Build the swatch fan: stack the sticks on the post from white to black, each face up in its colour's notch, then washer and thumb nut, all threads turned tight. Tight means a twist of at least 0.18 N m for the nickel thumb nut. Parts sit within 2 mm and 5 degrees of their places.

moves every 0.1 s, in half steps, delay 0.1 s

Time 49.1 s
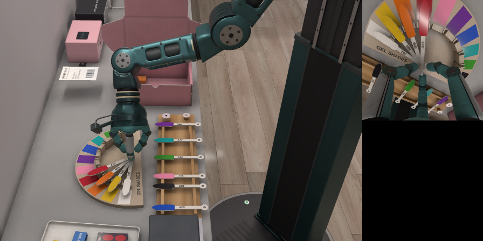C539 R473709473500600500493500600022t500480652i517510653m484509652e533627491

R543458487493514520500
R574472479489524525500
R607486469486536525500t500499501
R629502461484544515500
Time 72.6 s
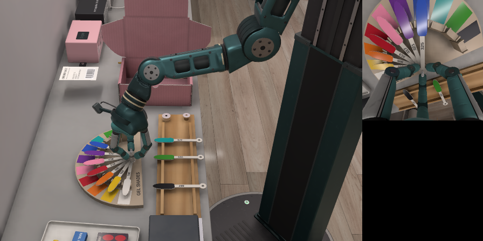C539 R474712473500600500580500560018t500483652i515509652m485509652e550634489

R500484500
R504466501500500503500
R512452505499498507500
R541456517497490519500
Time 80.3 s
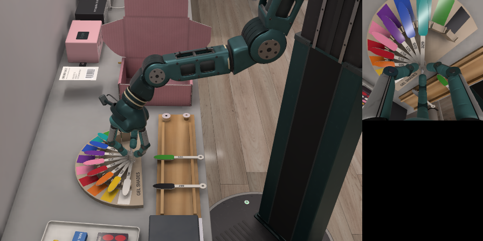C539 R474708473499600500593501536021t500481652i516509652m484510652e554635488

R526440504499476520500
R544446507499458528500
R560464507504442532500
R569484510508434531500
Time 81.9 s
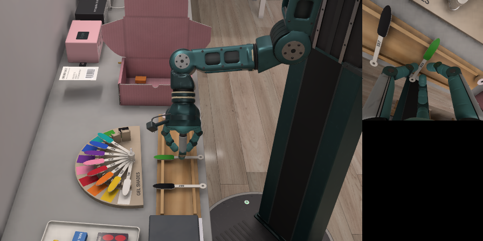C539 R507713477500600500499500600022t500480652i517510652m483510652e570637491

R497514500
R500518500
R500518500500498500500
R500514500
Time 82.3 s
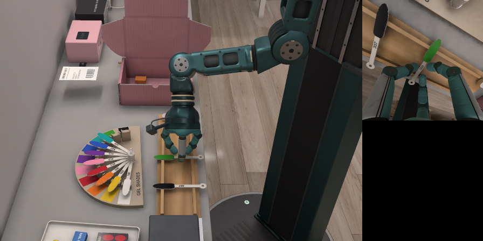C539 R507716477500600500499500600022t500480652i517510652m483510652e569637491

R500510500
hold
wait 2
Rt500505500i496498500m504498500
hold
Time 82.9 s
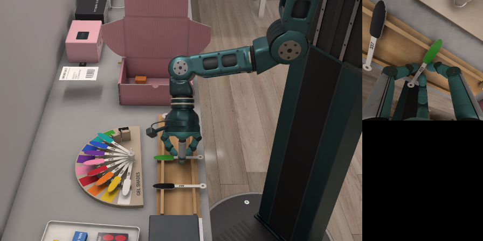C539 R507718477500600500499500600022t500480652i517510652m483510652e568637491

Rt500505500i496498500
Rt500500501i496498500m504498500
Rt500499500i501500500m504498500
Rm504497500
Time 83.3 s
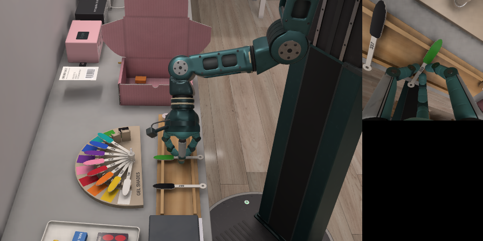C539 R507718477500600500499500600014t500484653i513507653m487508653e568637491

Rm505497500
Rt500505498i496497498m503498498
Rt500506498i494497498
hold
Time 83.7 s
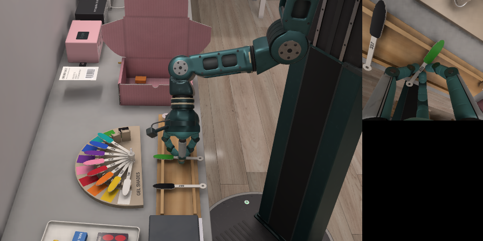C539 R507718477500600500499500600011t500484653i513507652m490506653e568637491

R500496500499500502500i497498499m502498498
R500488500i498499499
R493472502498506509500m502498499
R480450504494518522500
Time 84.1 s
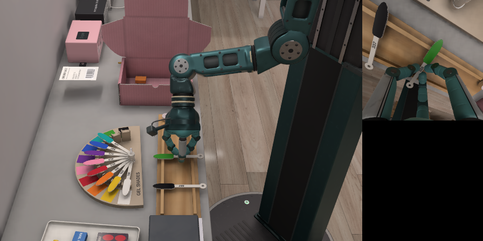C539 R507716477499600500499500600010t500484653i511507652m490506652e569637491

R461436508491532532500
R441436512486546538500i498498499m501498499
R426454515484556534500i498498499m501497499
R418476518484560521500i498498499m501497499
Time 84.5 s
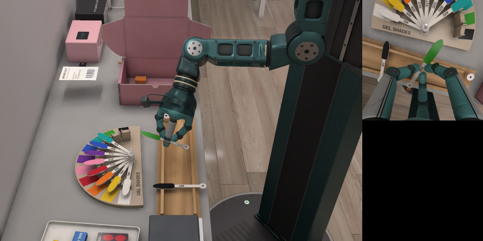C539 R496703479474596495526512596011t500484653i512507652m490506652e579637490

R413492517485562502500i498498499m501497499
R412500516486562485500i498498499m501497499
R415502516491558471500i498498499m501497499
R423506512495552461500i498498499m501497499
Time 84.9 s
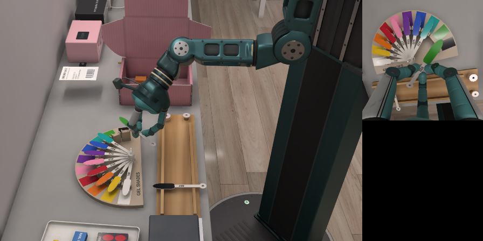C539 R477701483475597498566518573011t500484653i512507652m490506652e571637491

R442508508498540463500i498498499m501497499
R468508504500524473500i498498499m501497499
R489510501500510484500i498498499m501497499
R500508500i499498499m501497499
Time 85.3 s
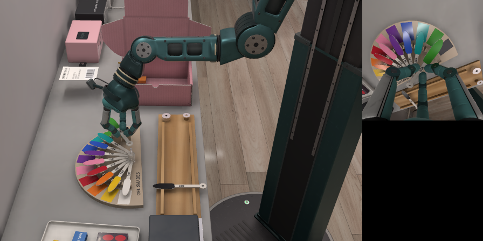C539 R467703485499600500585501553011t500484653i512507652m490506652e549634492

R503508500i499497499m501497499
R500506500i499497499m501497499
R500504500i499497499m501497499
R500502500i499497499m501497499
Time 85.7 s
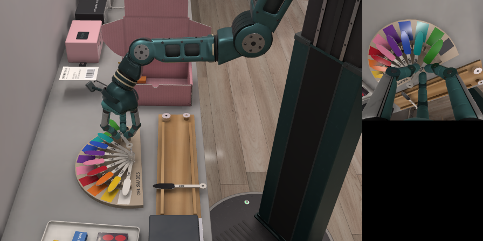C539 R467705485500600500585500553011t500484653i512507652m490506652e547633492

Ri499497499m501497499
Ri499497499m501497499
Ri499497499m501497499
R501502498i499497499m501497499
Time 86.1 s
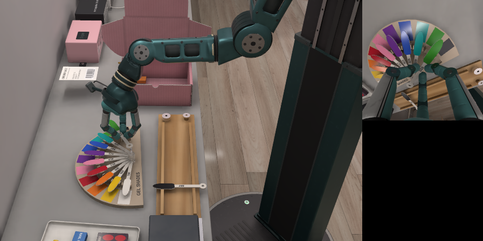C539 R467705485500600500585500553011t500484653i512507652m490506652e547633492

R503506500500496500500i499497499m501497499
R503508500500494500500i499497499m501497499
R503508500i499497499m501497499
R500508500i499497499m501497499
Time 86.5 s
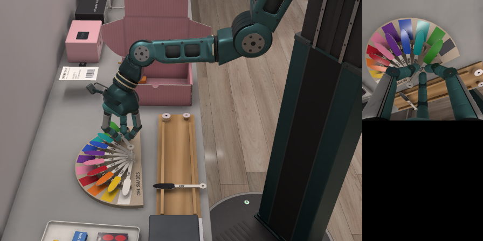C539 R468706485500600500583500555011t500484653i512507652m490506652e547633492

R500510500i499497499m501497499
R500510500i499497499m501497499
R500508500i499497499m501497499
R500506500i499497499m501497499
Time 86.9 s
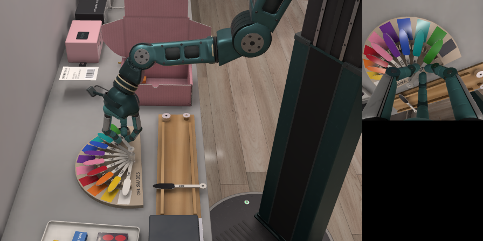C539 R468709485500600500583500555011t500484653i512507652m490506652e546633492

Ri499497499m501497499
Ri499497499m501497499
Ri499497499m501497499
Ri499497499m501497499
Rt500502499i499498499m501499499
R500502500t500501500i499500500m501500500
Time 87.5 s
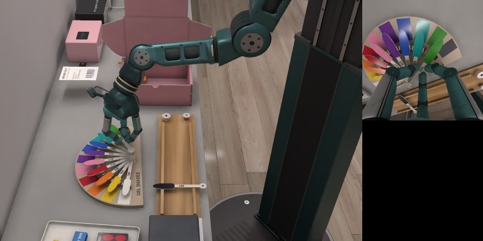C539 R468709485500600500583500555011t500484653i512507652m490506652e546633492

Rt500499500i501501500m499501500
R500502500t500498500i502501500m498501500
Rt500498500i503501500m497501500
Rt500497500i503502500m497502500
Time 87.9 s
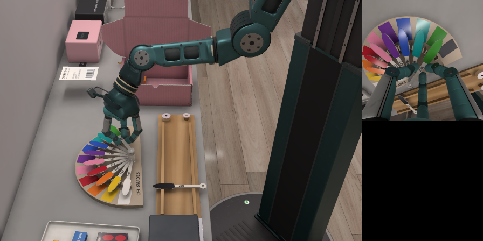C539 R468710485500600500583500555013t500482653i513507652m489506652e546633492

R500496500t500496500
R500490500m498501500
R503478497499498504500t500500499i501501500m497502500
R508464494501494511500i501501500
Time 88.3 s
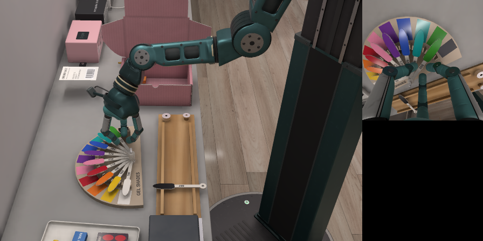C539 R468709485500600500583500555020t500478653i515509652m486508652e546633492

R526462483500484521500t500502500
R547472464498470533500t500501500
R566484449500456537500
R578494438501448535500m499500501
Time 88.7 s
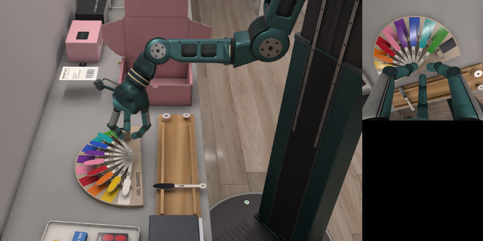C539 R473701481484599498575513565022t500480653i516509652m484509652e560636491

R580502432503444524500
R579504431508442509500
R576510431511442494500
R576526431514442478500
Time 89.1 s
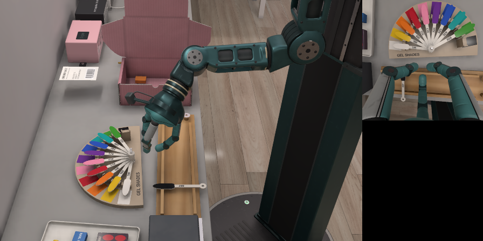C539 R489701466469595491539521590022t500480652i516509652m483510653e579637491

R568542437516448469500
R555552450519460466500
R536548465515472471500
R517530483509486481500
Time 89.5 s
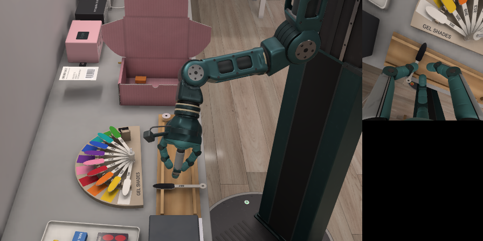C539 R505709453490599496505505600022t500480652i516509652m483510653e573637491

R505514494505494491500
hold
R502500501500500497500
hold
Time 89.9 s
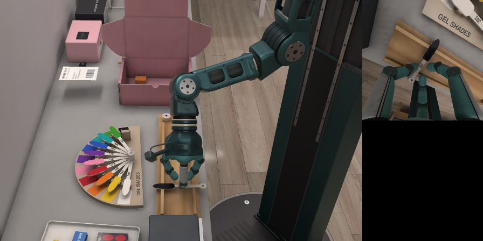C539 R507713451499600500498500600022t500480652i516509652m483510653e567637489

hold
R498508499
R498516499
R500518500
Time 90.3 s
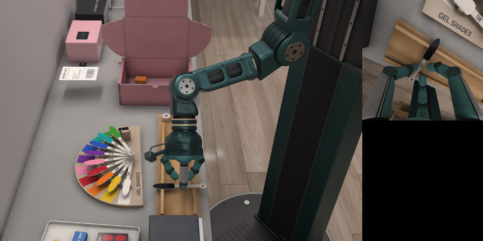C539 R507714451500600500498500600022t500480652i516509652m483510653e567637489

R500516500
R500514500
R498508499
R498504499
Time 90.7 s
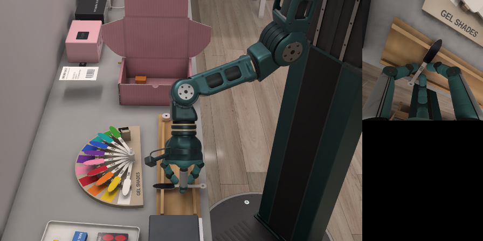C539 R507717451500600500498500600022t500480652i516509652m483510653e565637489

hold
hold
Rt500503500i498499501m503498500
R500500500500502500500t500505500i497498501m505497500
Rt500505500i496498500
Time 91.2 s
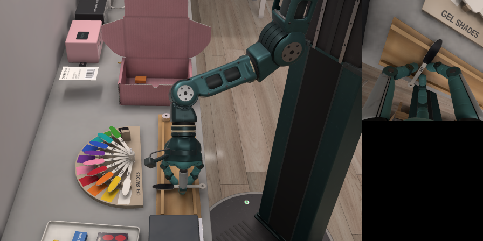C539 R507718451500600500498500600021t500481652i516509652m483510653e565636488

Rt500505500i495497500m505497500
Rt500500499i495497500m501499500
Rt500500499i495497499
Rm500500499
